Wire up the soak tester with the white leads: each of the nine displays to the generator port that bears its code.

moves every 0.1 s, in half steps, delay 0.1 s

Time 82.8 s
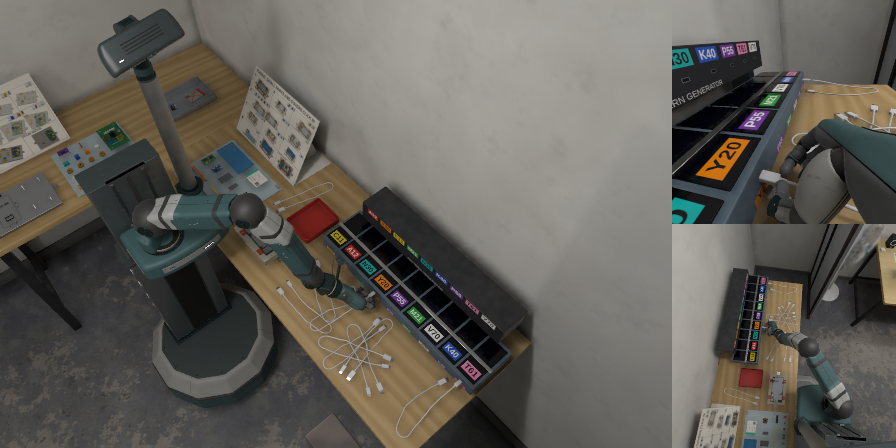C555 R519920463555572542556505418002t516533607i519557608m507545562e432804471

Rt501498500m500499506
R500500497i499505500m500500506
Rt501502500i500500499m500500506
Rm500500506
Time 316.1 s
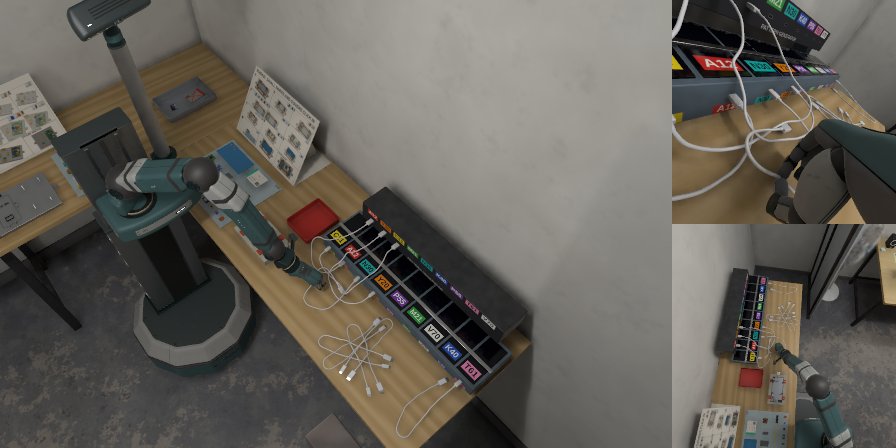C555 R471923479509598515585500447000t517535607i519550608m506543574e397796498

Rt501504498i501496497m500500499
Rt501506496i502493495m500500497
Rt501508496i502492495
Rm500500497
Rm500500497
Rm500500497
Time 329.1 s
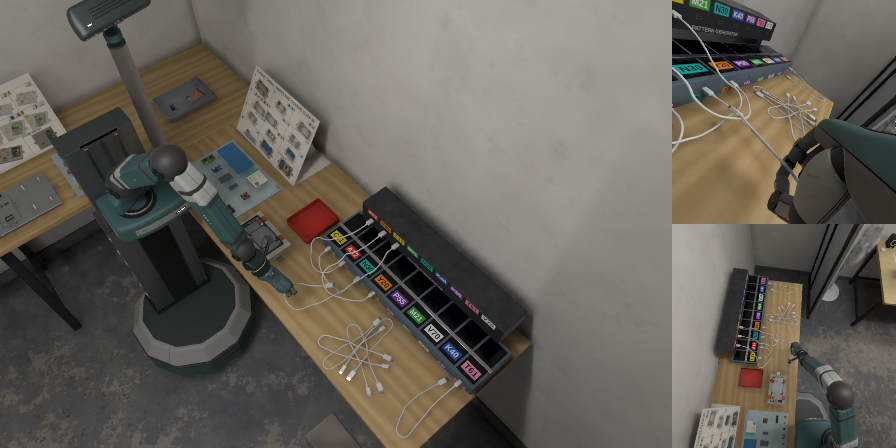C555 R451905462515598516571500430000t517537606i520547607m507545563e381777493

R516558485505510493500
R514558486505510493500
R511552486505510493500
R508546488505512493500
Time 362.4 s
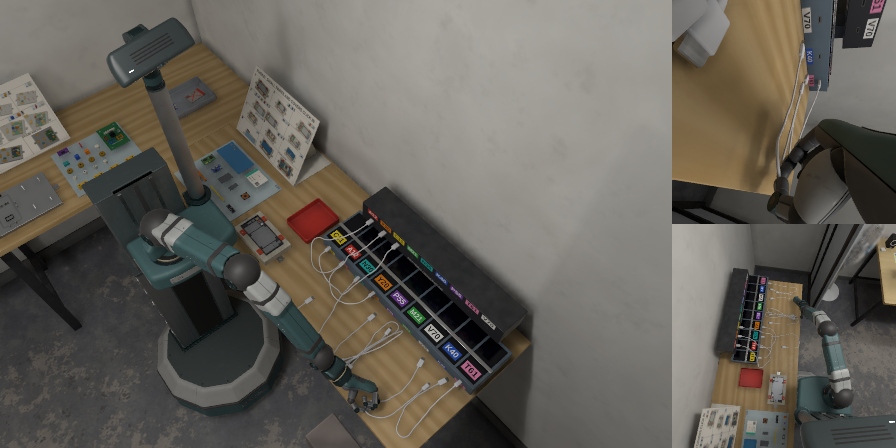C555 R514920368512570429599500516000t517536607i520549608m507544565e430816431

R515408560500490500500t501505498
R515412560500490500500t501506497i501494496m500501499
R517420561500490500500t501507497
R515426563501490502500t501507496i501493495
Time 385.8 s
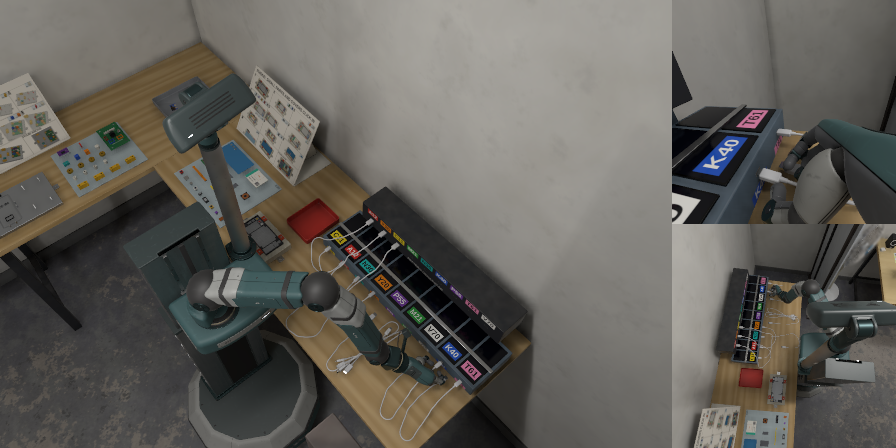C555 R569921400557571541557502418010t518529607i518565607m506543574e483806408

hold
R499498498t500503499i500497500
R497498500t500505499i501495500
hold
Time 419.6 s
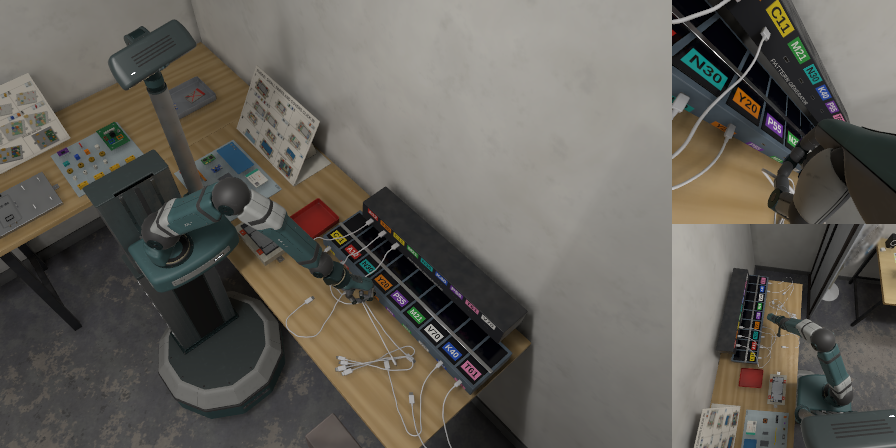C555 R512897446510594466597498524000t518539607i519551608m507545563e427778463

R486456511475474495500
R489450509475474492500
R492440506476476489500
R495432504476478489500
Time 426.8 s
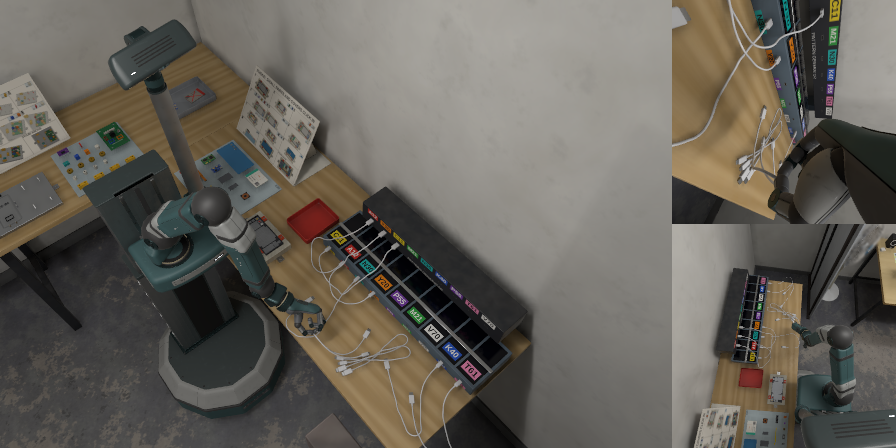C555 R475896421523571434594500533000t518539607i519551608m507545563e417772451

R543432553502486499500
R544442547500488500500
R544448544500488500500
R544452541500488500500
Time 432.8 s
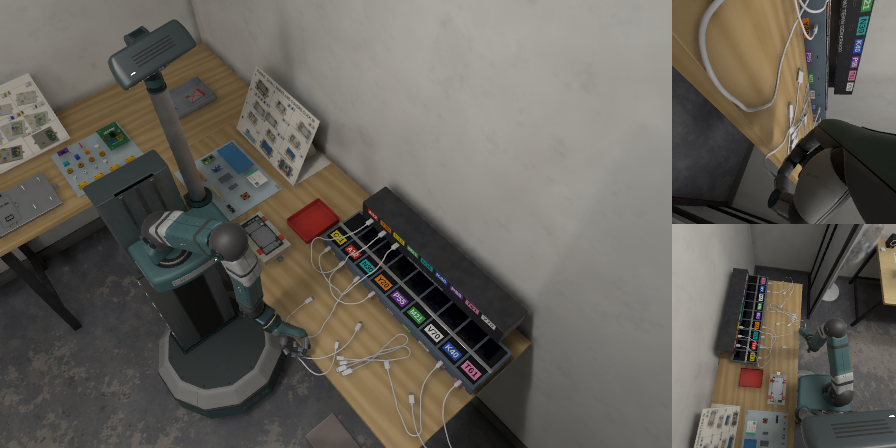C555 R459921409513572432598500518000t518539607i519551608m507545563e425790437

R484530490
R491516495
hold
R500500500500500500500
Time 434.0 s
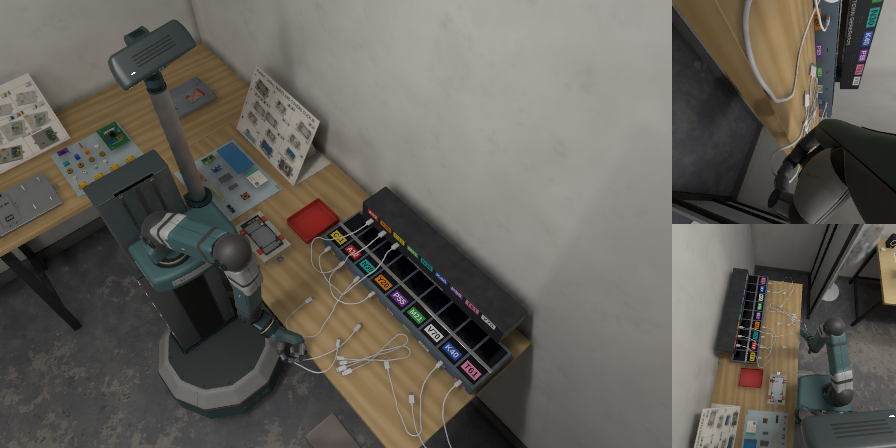C555 R457926407511572431599500516000t518539607i519551608m507545563e427797433

R507488502500498500500
R516472507500496500500
R528450516500494500500
R542430523500490500500
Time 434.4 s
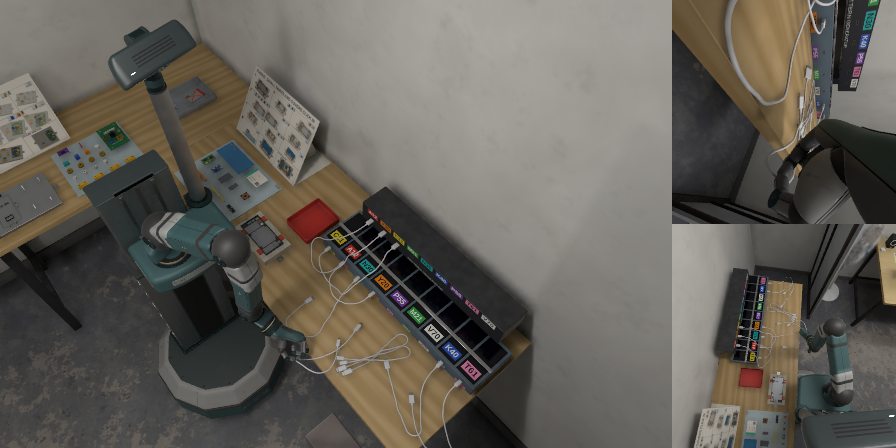C555 R459922408512572431598500518000t518539607i519551608m507545563e427794434

R550418526500488500500
R554414531501488502500
R557414531501488502500
R559416532500488500500
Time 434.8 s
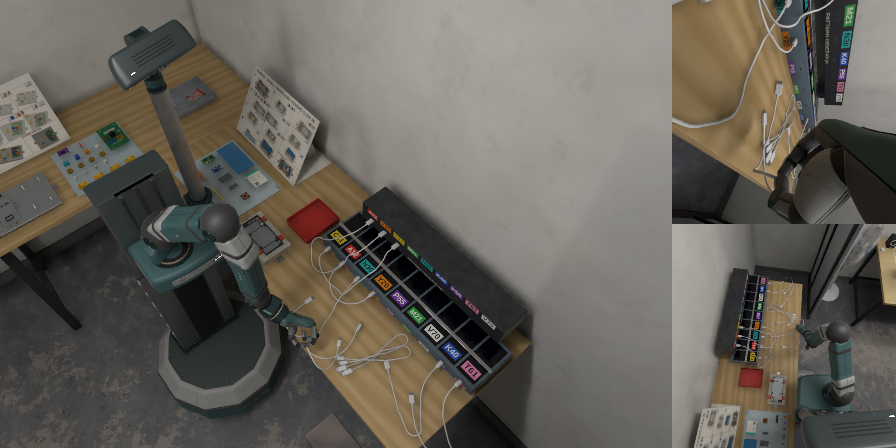C555 R470905414518572433597500526000t518539607i519551608m507545563e421780444

R561418533500488500500
R561418533500488500500
R556424534500488500500
R553434534500490500500
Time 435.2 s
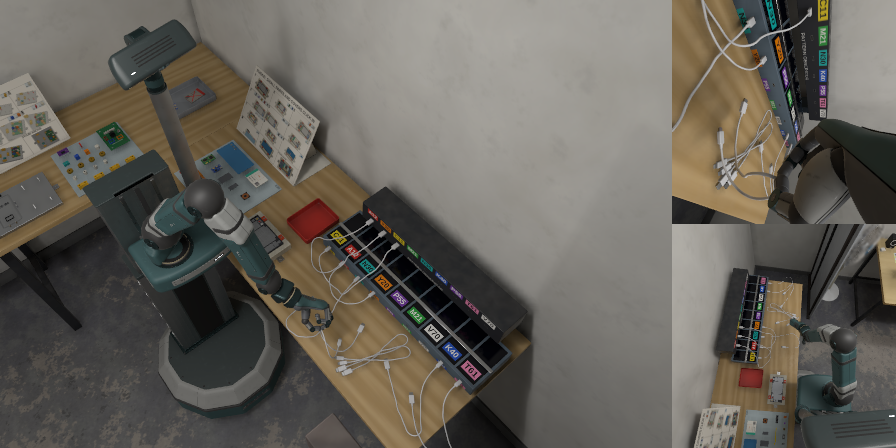C555 R482888420523572435594501534000t518539607i519551608m507545563e413767454

R552444529502490499500
R549452525502492499500
R545458523500492500500
R540462524500492500500
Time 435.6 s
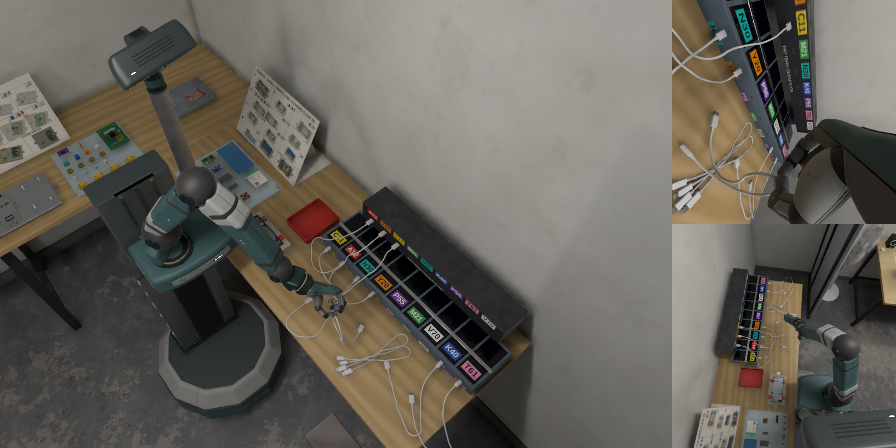C555 R492877426528572436592500540000t518539607i519551608m507545563e408762460

R537466524502494499500
R531470522502494499500
R525476518500494500500
R521478519500494500500
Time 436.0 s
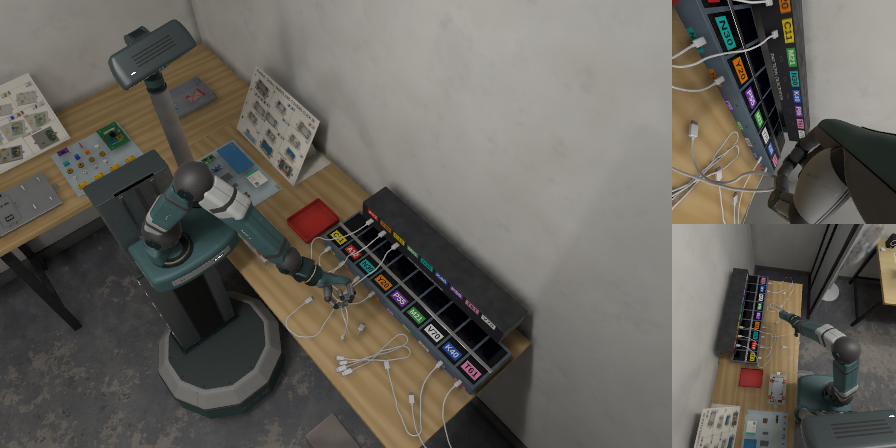C555 R499871430530572438590500544000t518539607i519551608m507545563e406761463

R518480516
R517482514502496499500
R513486513
R509490508
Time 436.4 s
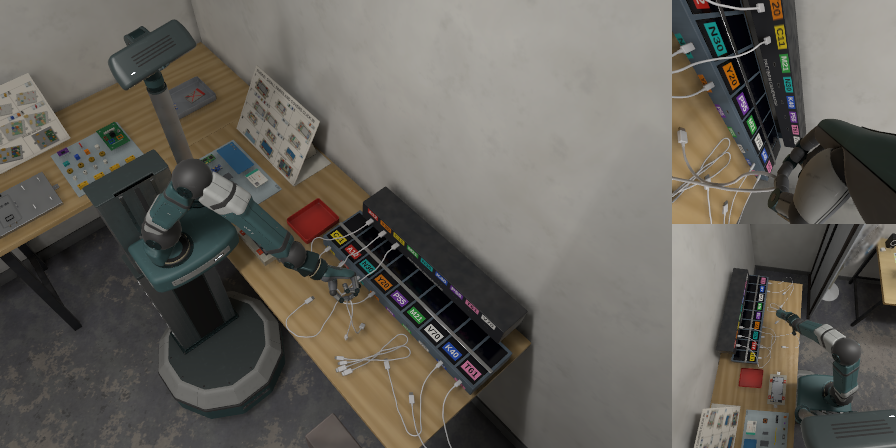C555 R503867433532572439589500546000t518539607i519551608m507545563e405760464

R504496505500498500500
hold
hold
hold
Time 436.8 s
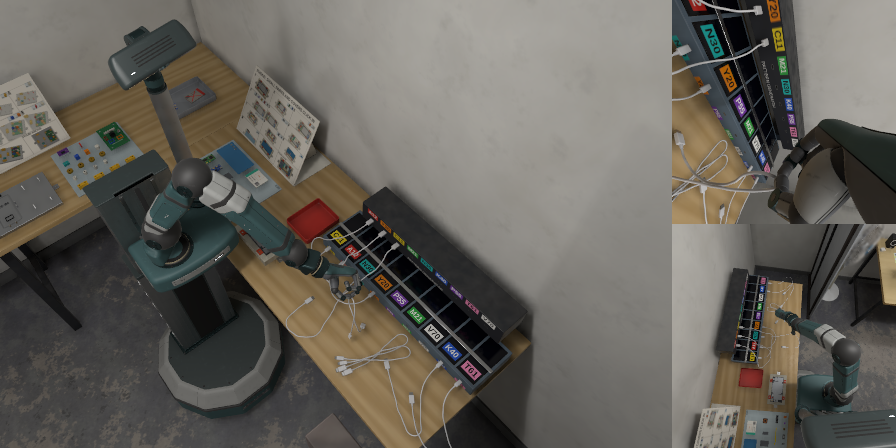C555 R504866434533572439588500547000t518539607i519551608m507545563e405760465

hold
hold
hold
hold
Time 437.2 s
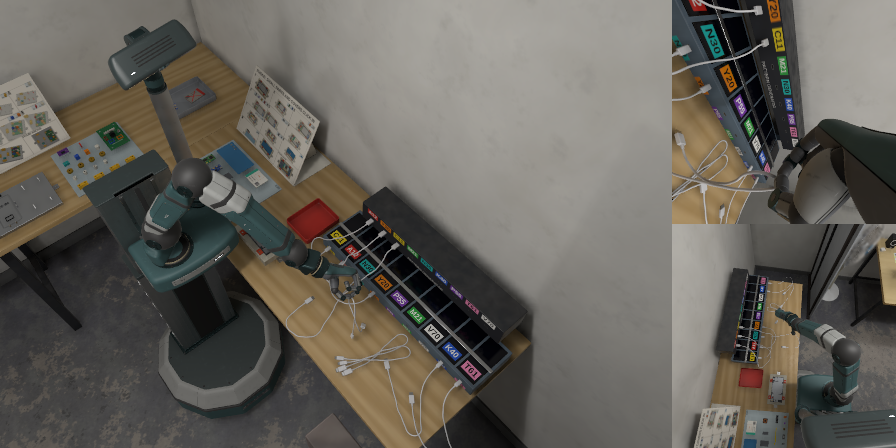C555 R504866434533572439588500547000t518539607i519551608m507545563e405760465

hold
hold
hold
hold
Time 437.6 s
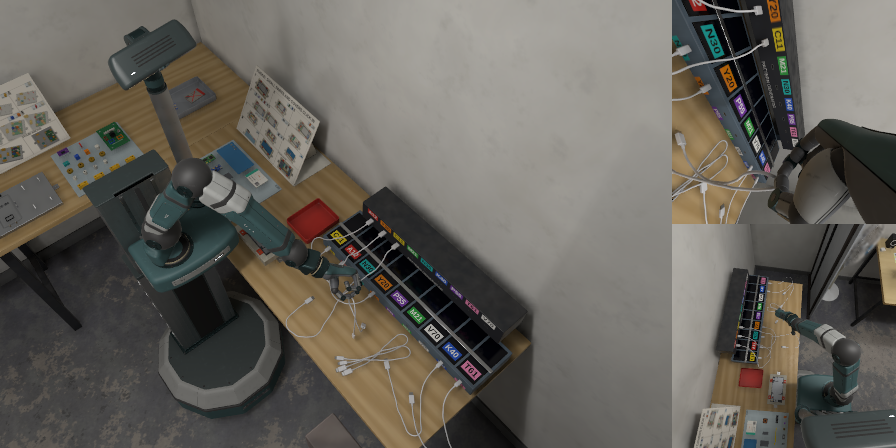C555 R504866434533572439588500547000t518539607i519551608m507545563e405760465

hold
hold
hold
hold
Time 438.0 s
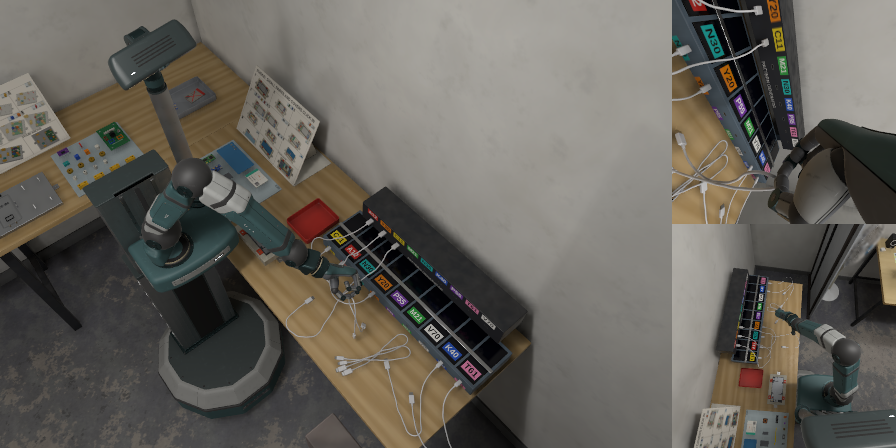C555 R504866434533572439588500547000t518539607i519551608m507545563e405760465

R502500496
R503500495500500500500
R506500492
R508500491500502500500
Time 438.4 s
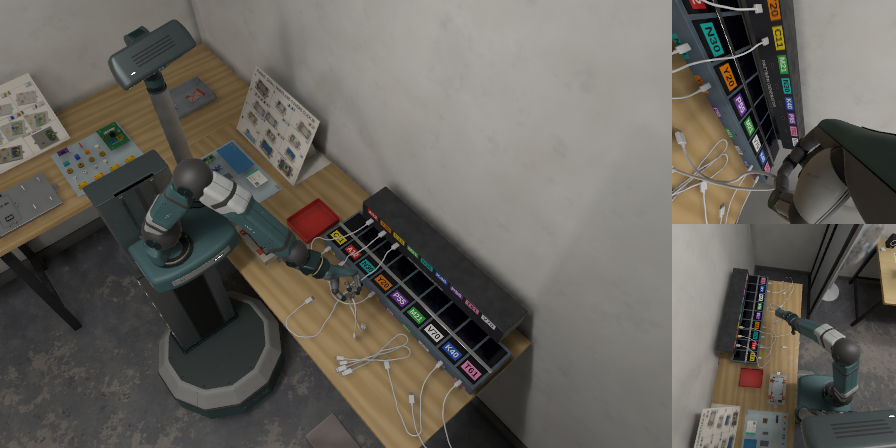C555 R504866433532572439588500547000t518539607i519551608m507545563e406760464

R508500488
R510500487499502498500
R510502487
R508502488
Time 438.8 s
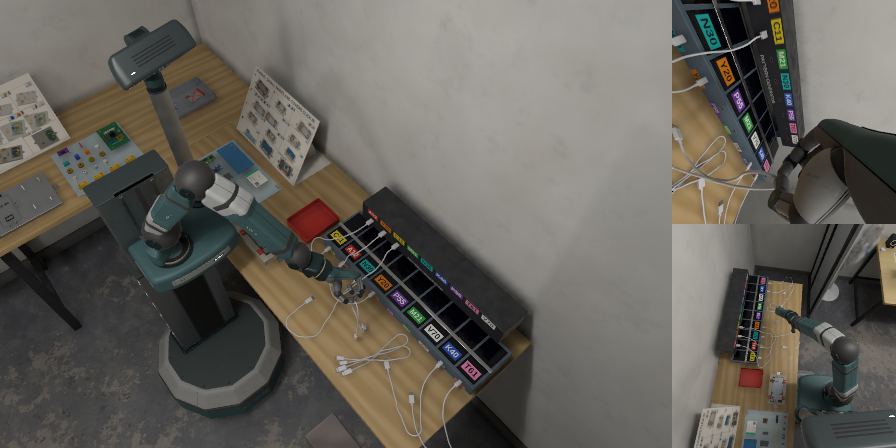C555 R507866431532572438589500546000t518539607i519551608m507545563e407761463

R508502488500502500500
R505506488
R500516487500502500500
R490526485500504500500
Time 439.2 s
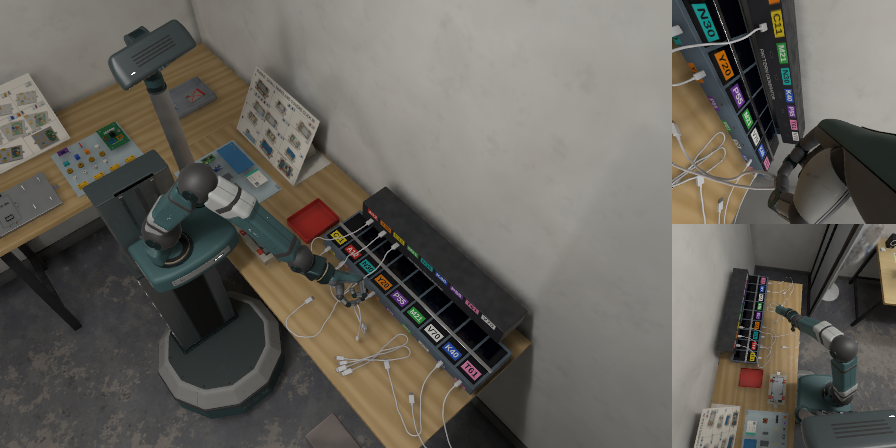C555 R508868428531572438589500545000t518539607i519551608m507545563e409763462

R475536482500506500500
R460540476500506500500
R444544473500508500500
R433548469500510500500
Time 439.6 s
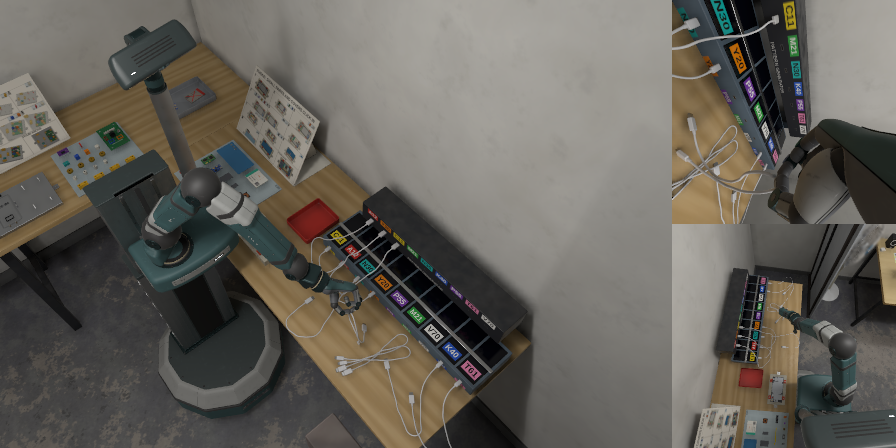C555 R502875424529572437591500541000t518539607i519551608m507545563e411764460

R431552469500510500500
R431554469500510500500
R430562472500510500500
R433566472500512500500
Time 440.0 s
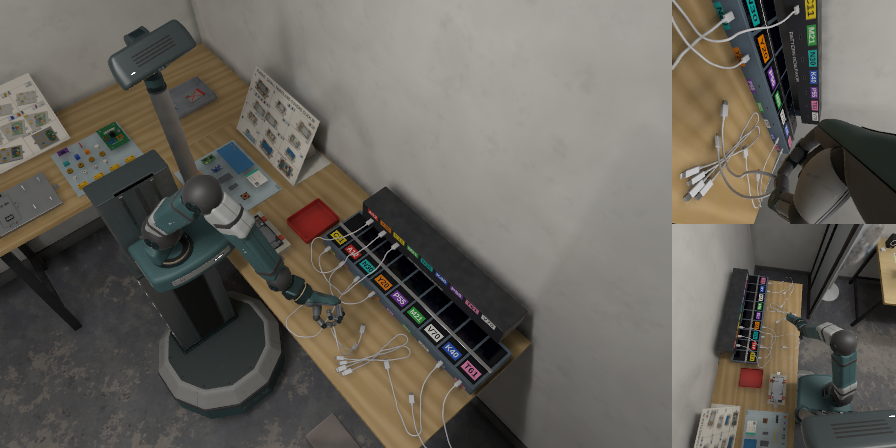C555 R486887418524572435594500534000t518539607i519551608m507545563e413767455

R436570472500512500500
R437570474498510501500
R439568473498510501500
R443566472500512500500
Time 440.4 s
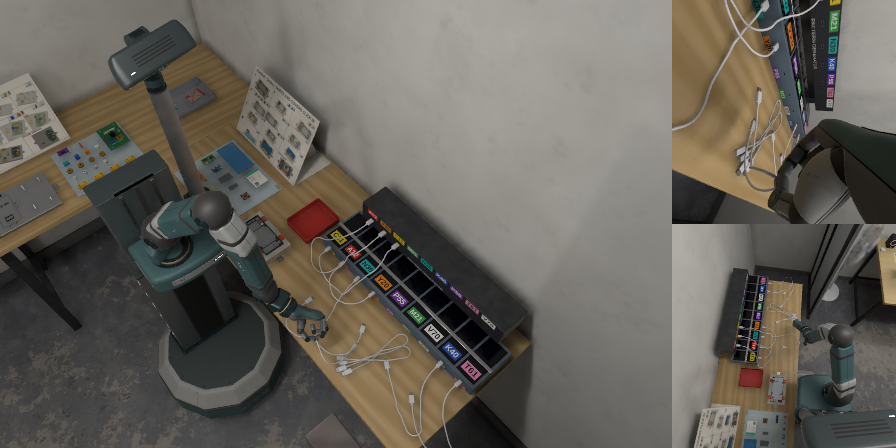C555 R474900414519572433596500527000t518539607i519551608m507545563e417773449

R449566475500512500500
R453562477500510500500
R461556480500508500500
R466552481500508500500
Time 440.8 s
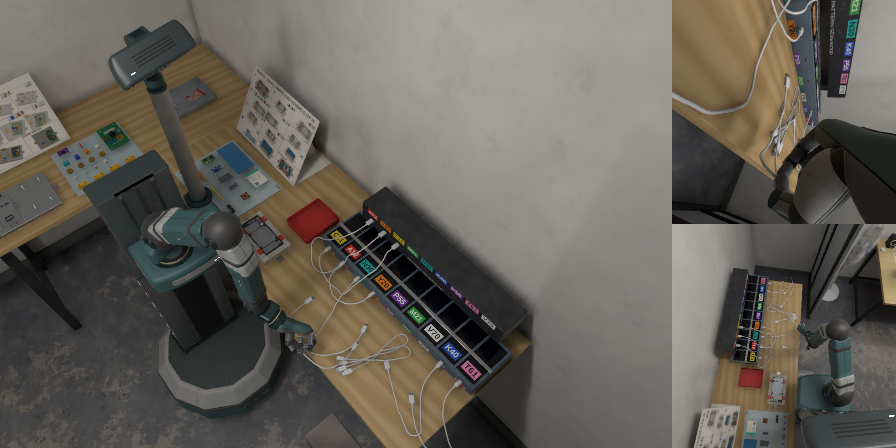C555 R464913409514572432598500520000t518539607i519551608m507545563e422783440

R469550481500506500500
R472546482498506501500
R479538486500506500500
R484528490
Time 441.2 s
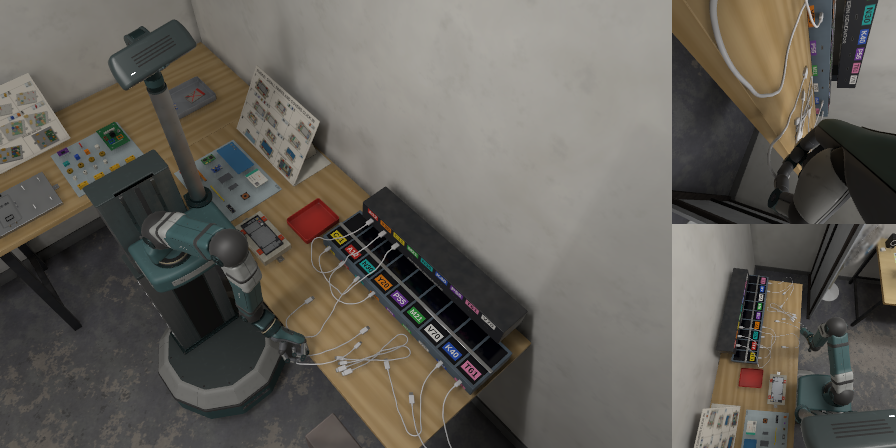C555 R458924405510572431599500515000t518539607i519551608m507545563e426795433

R491514495500502500500
hold
hold
hold
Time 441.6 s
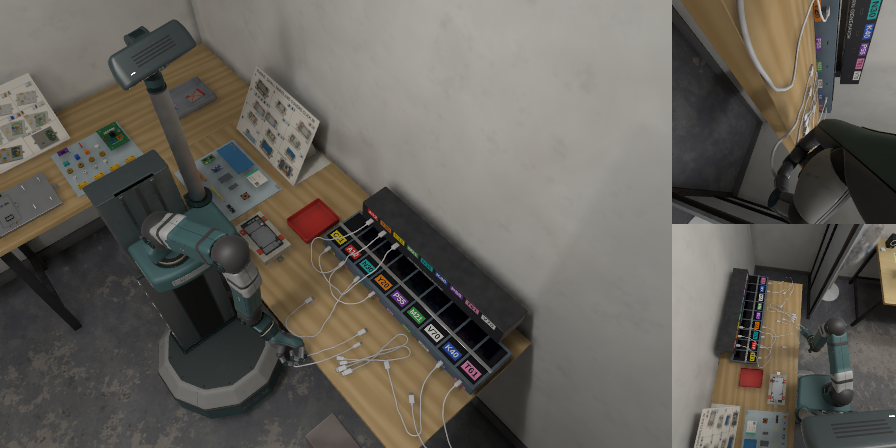C555 R457926404510572431599500514000t518539607i519550608m507545563e426797432

hold
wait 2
Rt500503497i500498497m500500502
Rt500493499i499510499m500497504
Rt499487500i498517500m499499509
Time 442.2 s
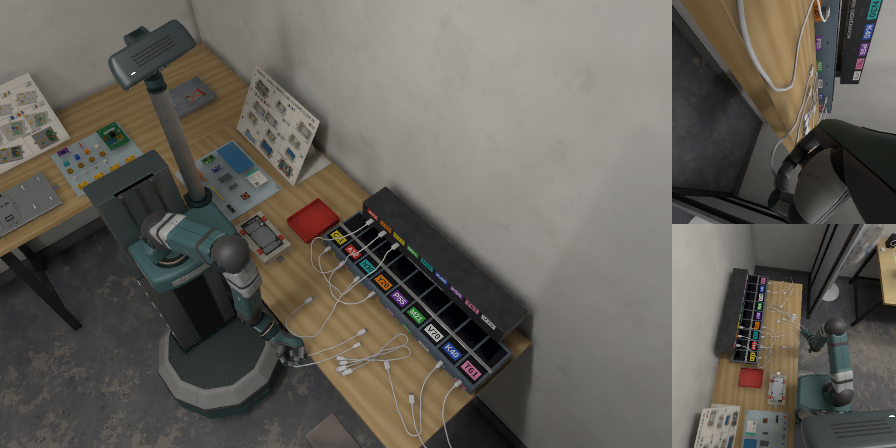C555 R457926404510572431599500514000t518539607i519551608m507545563e426797432

Rt499484501i498517501m500499506
Rt499489501i498513501m500500506
Rm500500504
Rt500498500
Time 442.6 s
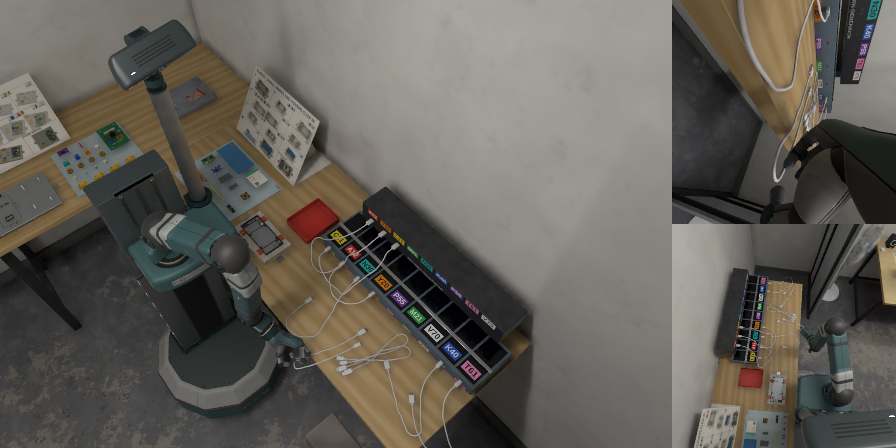C555 R457926404510572431599500514016t517525606i517568608m507543571e426797432

hold
hold
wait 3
R500504500
R500506500
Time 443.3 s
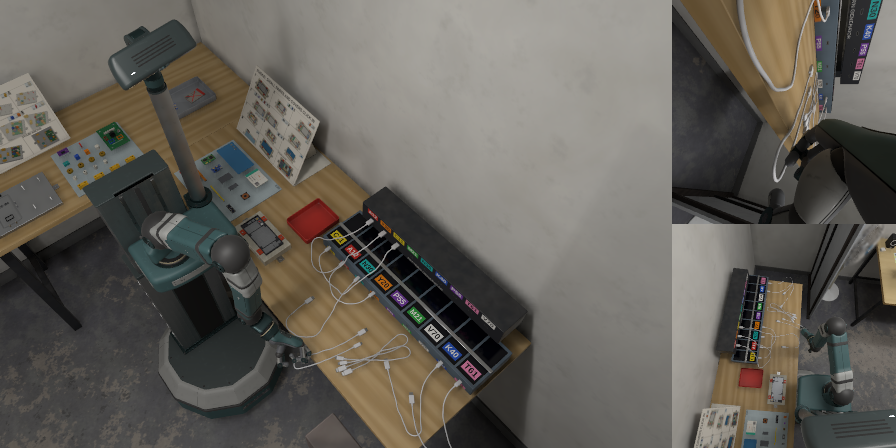C555 R457926404510572431599500514020t517523606i517572608m506543574e426797432

R497504497
R496500495500502500500
R495488497
R495474497
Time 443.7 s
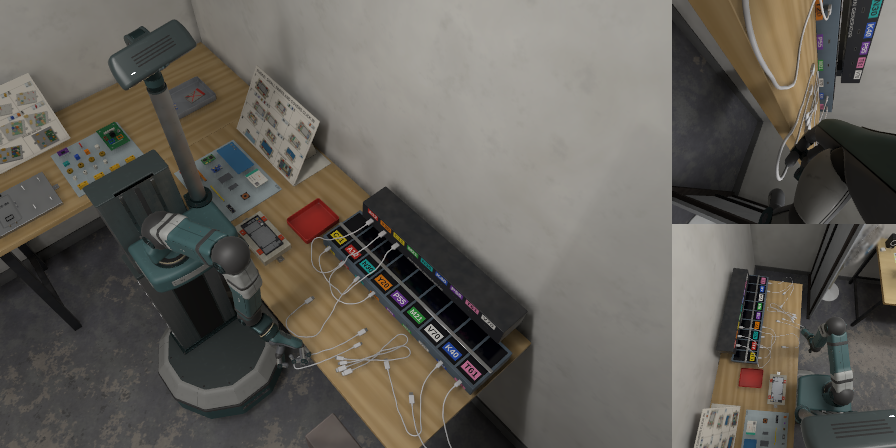C555 R456926404509572431599500513020t517523606i517572608m506543574e426798431

R496458498
R499448498
R500452500
R501462502
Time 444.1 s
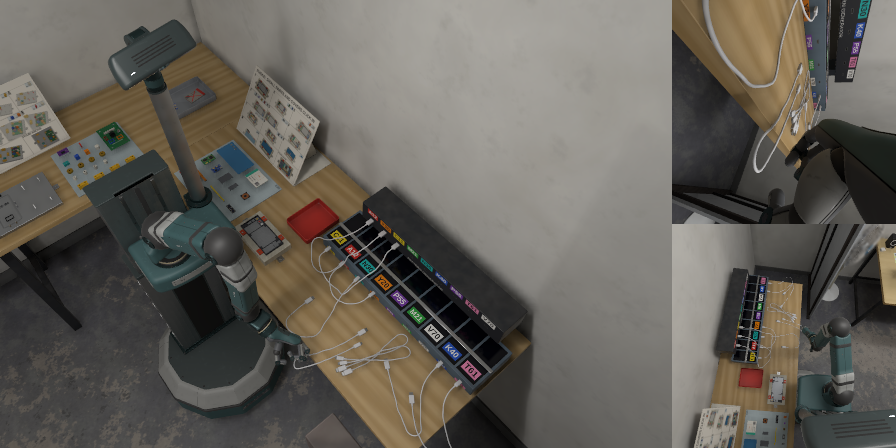C555 R456916404509572431599500513020t517523607i517572608m506543574e422788434

R500480500
R500492500
hold
hold
R507496502506504498500i500499500
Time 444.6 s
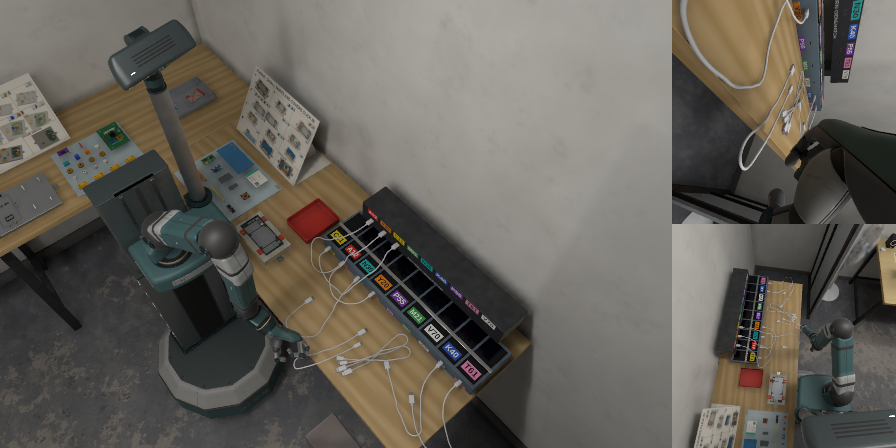C555 R456914404509572431599500513020t517523607i517572608m506543574e420785435

R517492505512508493500t500503499i501497499
R530488512523514487500t500501500i500499500
R542486517533522481500t500503499i500497499m500500499
R556484521547530475500t500500501i499500500m500500501
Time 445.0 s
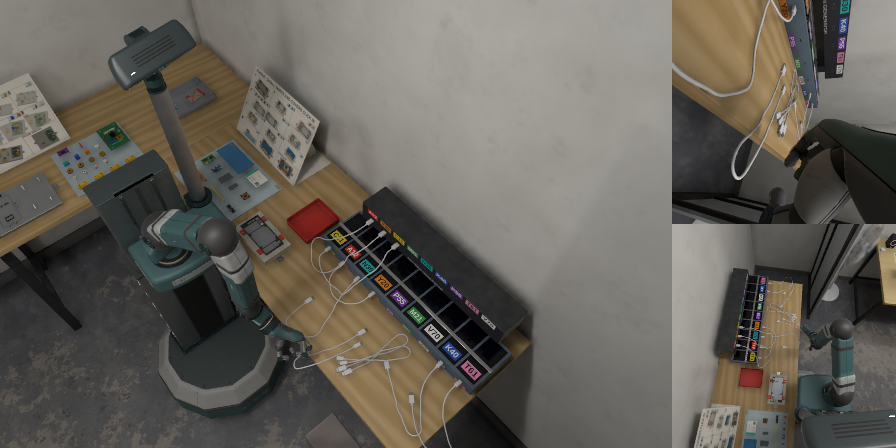C555 R459913405509577437600494507017t517524606i517570608m506543574e420783437

R569486524555536473500i500499500
R574492527560540472500t500499500i500501500m500500501
R575498529561542471500
R575500532562544472500
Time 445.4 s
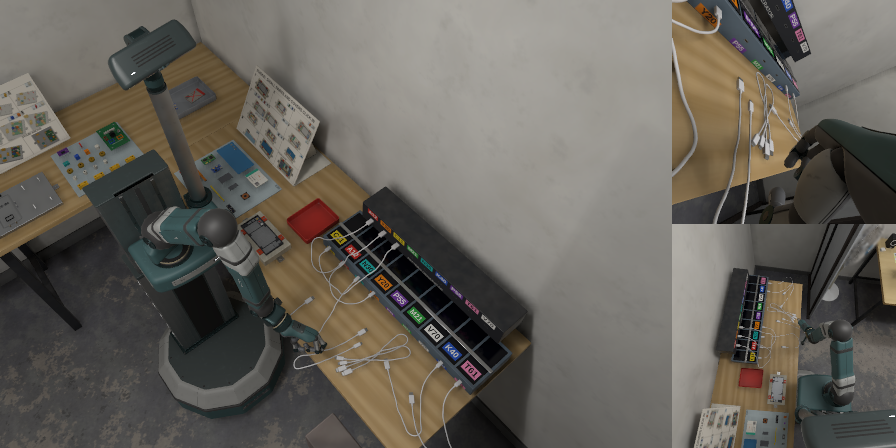C555 R472911411513593466595478478017t517524607i517569608m506543575e420781441

R575500534561544473500
R576500539561544473500
R577500540562546475500
R577504543562546478500
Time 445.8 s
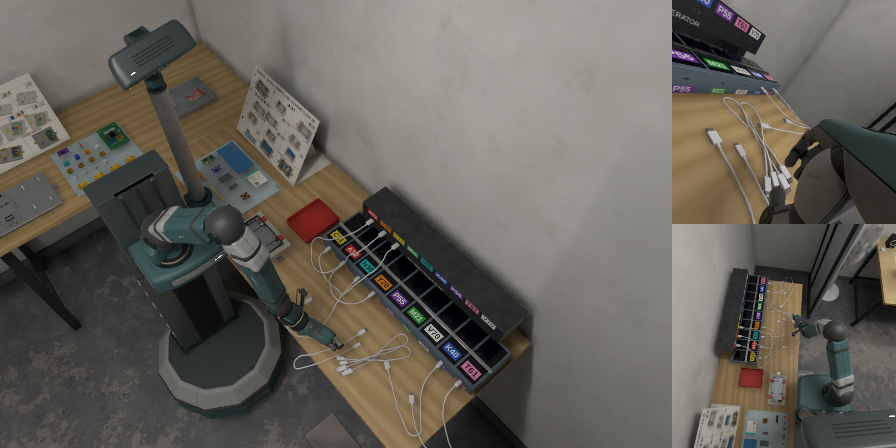C555 R488911419526596502578480440017t517524606i517570607m506543575e424783444

R574510546560544479500
R567524544556542483500
R563536539551540484500
R551546531541532487500
